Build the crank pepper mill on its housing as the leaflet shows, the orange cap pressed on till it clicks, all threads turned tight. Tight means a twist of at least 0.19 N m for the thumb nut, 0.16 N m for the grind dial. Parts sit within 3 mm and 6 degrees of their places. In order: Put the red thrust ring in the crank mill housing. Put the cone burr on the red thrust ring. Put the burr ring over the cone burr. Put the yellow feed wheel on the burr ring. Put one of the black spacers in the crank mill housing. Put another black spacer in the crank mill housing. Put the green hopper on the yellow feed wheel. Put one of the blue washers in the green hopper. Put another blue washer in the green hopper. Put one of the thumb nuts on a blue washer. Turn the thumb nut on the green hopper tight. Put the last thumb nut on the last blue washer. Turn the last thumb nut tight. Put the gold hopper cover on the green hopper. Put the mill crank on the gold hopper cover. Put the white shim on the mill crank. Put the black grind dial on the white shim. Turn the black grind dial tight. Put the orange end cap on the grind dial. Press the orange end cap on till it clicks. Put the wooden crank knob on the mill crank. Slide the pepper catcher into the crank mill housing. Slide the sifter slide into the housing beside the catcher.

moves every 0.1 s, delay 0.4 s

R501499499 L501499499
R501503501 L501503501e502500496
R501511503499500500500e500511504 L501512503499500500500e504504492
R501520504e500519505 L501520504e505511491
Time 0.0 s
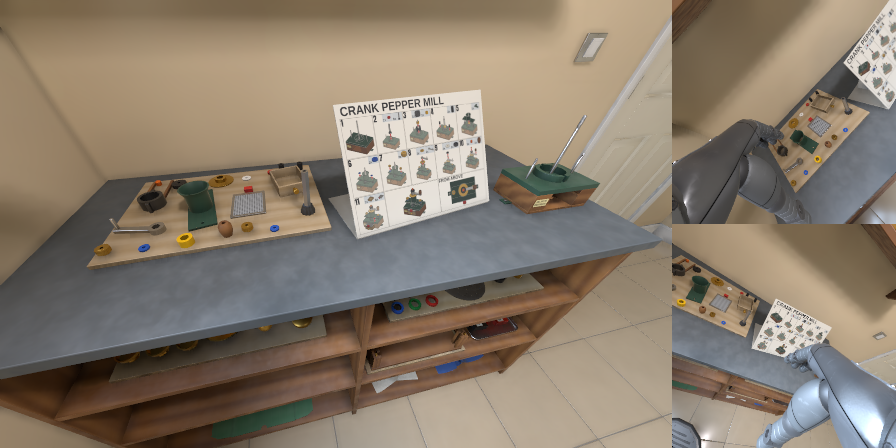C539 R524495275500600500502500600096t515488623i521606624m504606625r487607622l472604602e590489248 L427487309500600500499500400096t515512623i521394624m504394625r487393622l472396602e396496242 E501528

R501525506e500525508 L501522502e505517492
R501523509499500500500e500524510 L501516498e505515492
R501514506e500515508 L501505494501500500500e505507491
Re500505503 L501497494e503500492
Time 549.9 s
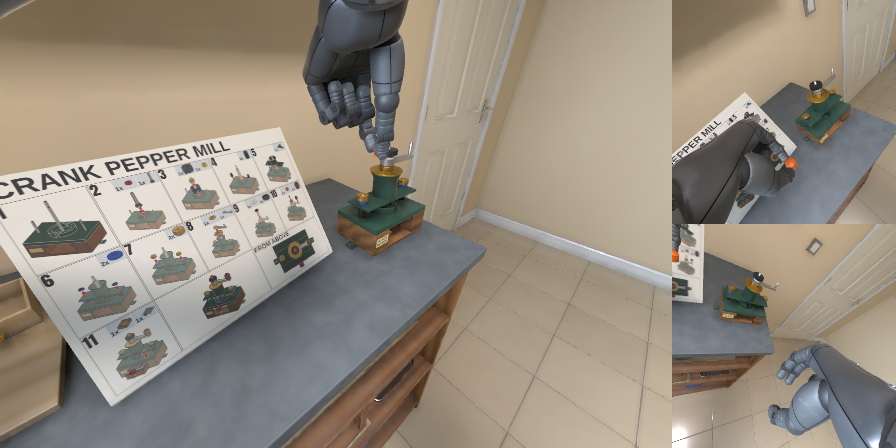C532 R581518295500600500500500600035t515521624i523572625m506572626r490540566l479539560e626525238 L514519318524597508533500405000t515460624i515435625m507455564r490457557l479458552e439503272 E500517

Lm499500500
Lm500500501
Lr500500501
hold
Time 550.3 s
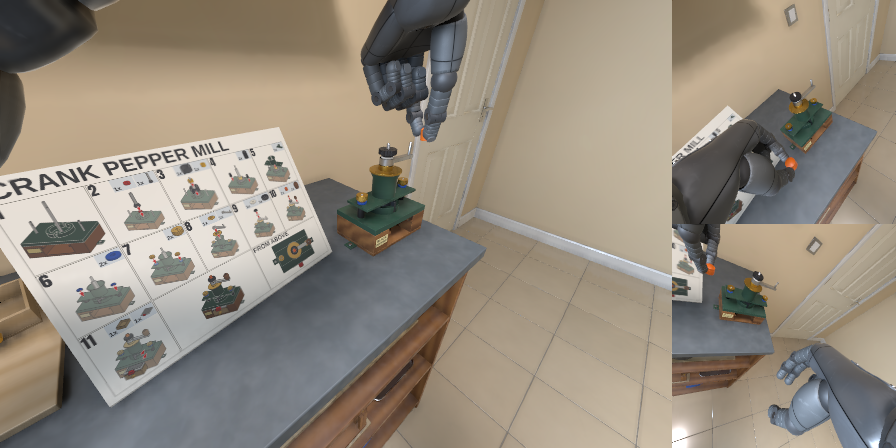C532 R581518294500600500500500600035t515521624i523572625m506572626r490540566l479539560e625525239 L527516321524597507527500404000t515459624i516435625m507455564r490457557l479458552e452501270 E500517

L499498498
L497498497
hold
hold
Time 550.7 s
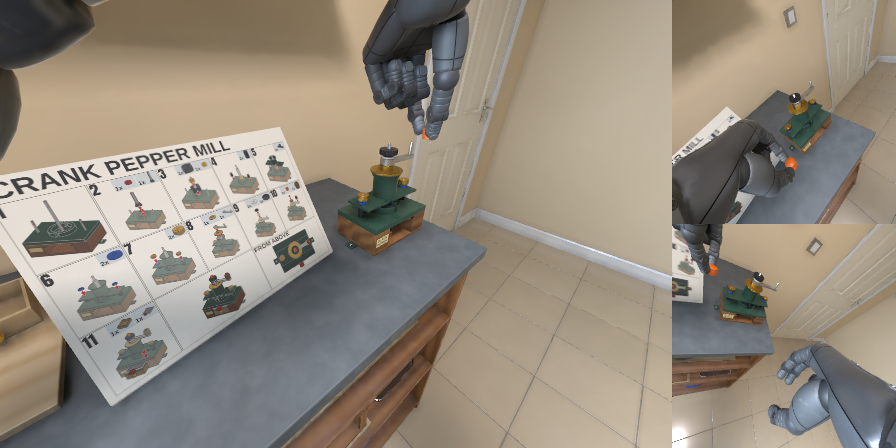C532 R581518295500600500500500600035t515521624i523572625m506572626r490540566l479539560e626525238 L527516322525597507527500404000t515460624i515435625m507455564r490457558l479458552e453501270 E500517

hold
hold
B501497503
B504491508
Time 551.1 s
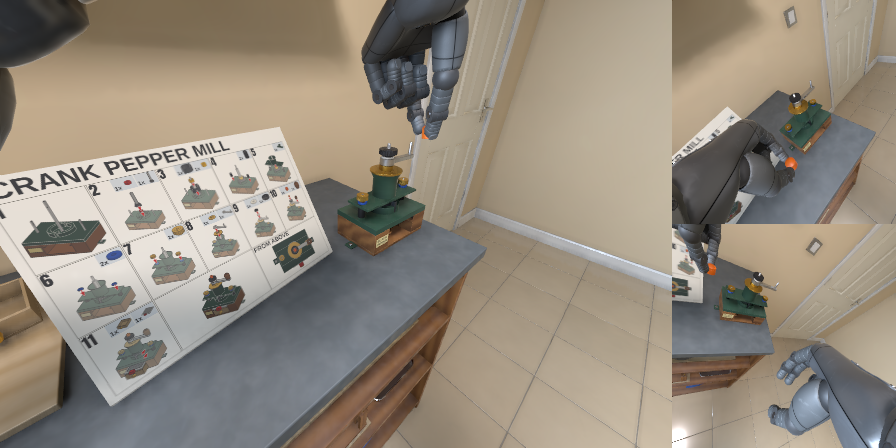C532 R581518294500600500500500600035t515521624i523572625m506572626r490540566l479539560e626525238 L527516321525597507527500404000t515460624i515435625m507455565r490457558l479458552e452501270 E500517

B507482515
B510474521
B513467527
B517461533
L499499499 B520455539
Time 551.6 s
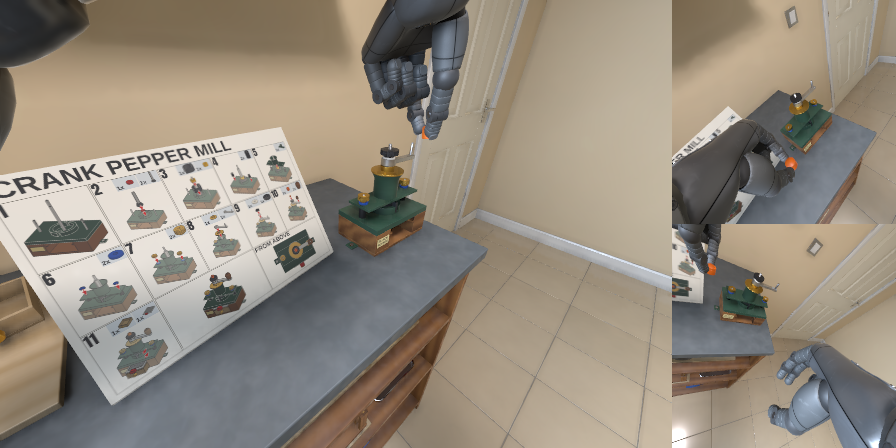C532 R581518295500600500500500600035t515521624i523572625m506572626r490540566l479539560e628525240 L527515321525597507527500404000t515460624i515435625m507455565r490457558l479458552e454501271 E500517

B522450543
B524445547
B525442550
B527438554
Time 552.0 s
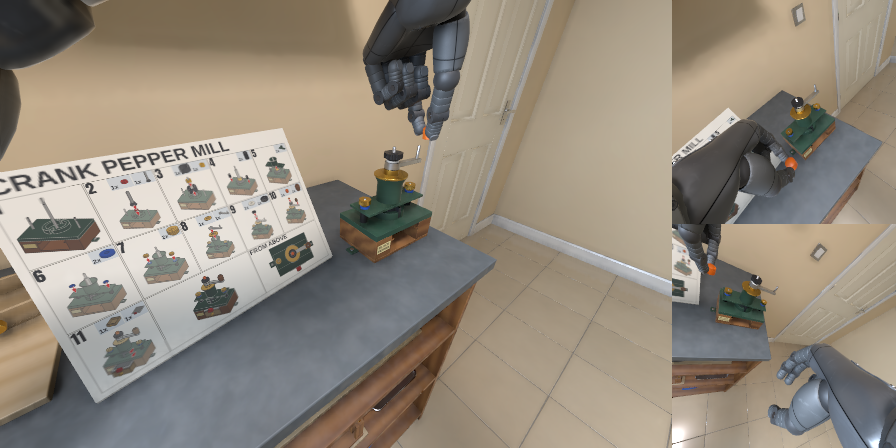C532 R581518295500600500500500600035t515521624i523572625m506572626r490540566l479539560e626525239 L527516321525597507527500404000t515460624i515435625m507455565r490457558l479458552e453501270 E500517

B528437555
B529435556
B529436555
B529436555
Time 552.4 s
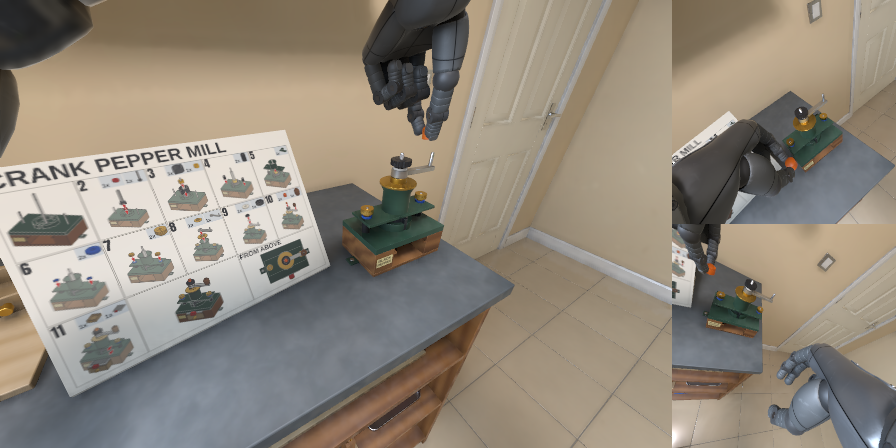C532 R581518295500600500500500600035t515521624i523572625m506572626r490540566l479539560e626525239 L527516321525597507527500404000t515460624i515435625m507455565r490457558l479458552e453501270 E500517

B529437555
B526440552
B525443549
B522448544
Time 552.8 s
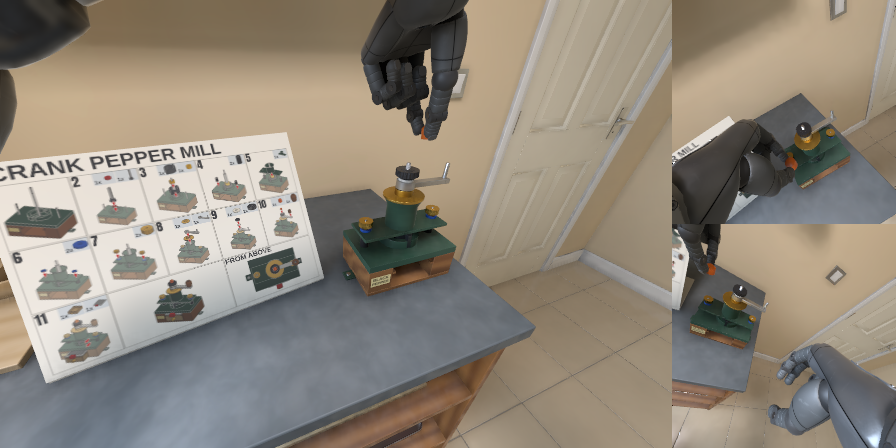C532 R581518295500600500500500600035t515521624i523572625m506572626r490540566l479539560e625525239 L526516321525597507527500404000t515460624i515435625m507455565r490457558l479458552e452501270 E500517

B520454540
B518459536
B515465530
B512471524
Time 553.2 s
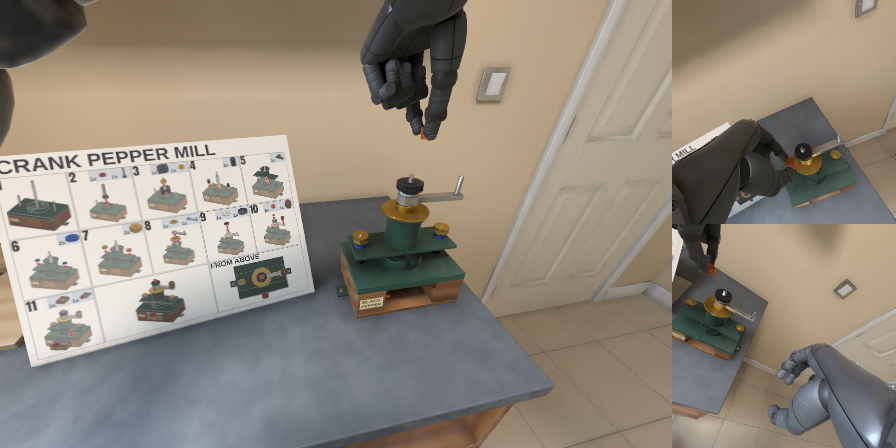C532 R581518295500600499500501600035t515521624i523572625m506572626r490540566l479539560e625525238 L526516321525597507527500404000t515460624i515435625m507455565r490457558l479458552e451501270 E500517

B508479518
B505487511
hold
hold
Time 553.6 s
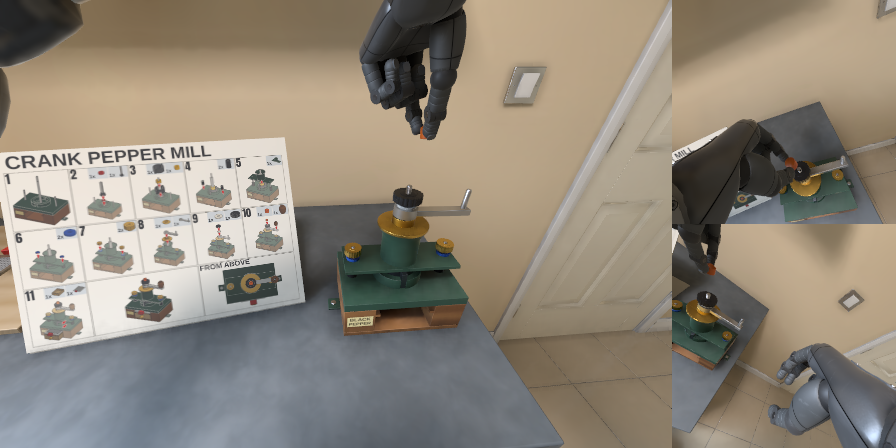C532 R581518294500600500500500600035t515521624i523572625m506572626r490540566l479539560e625525238 L526516321525597507527500404000t515460624i515435625m507455565r490457558l479458552e451501270 E500517

hold
hold
hold
L499509499502500501500
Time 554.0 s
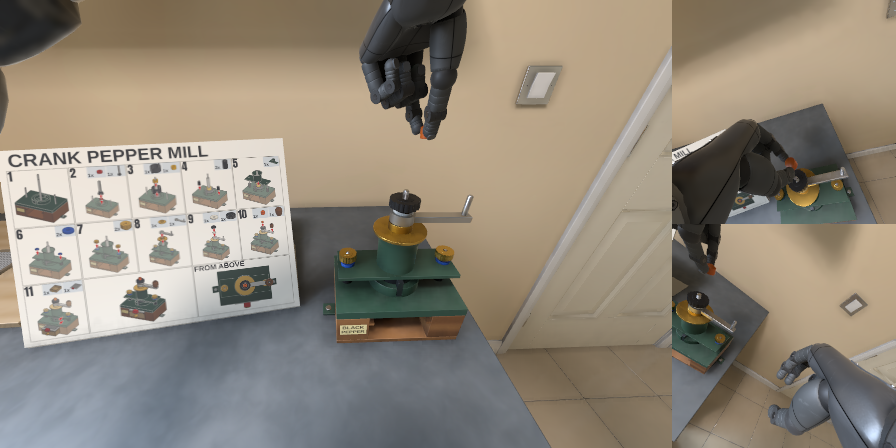C532 R580518294500600500500500600035t515521624i523572625m506572626r490540566l479539560e625525238 L526516321525597507527500404000t515460624i515435625m507455565r490457558l479458552e451501270 E500517

L495519498504499502500
R497498498 L492527498505498503500
L493530498506498503500
L495526498505499502500
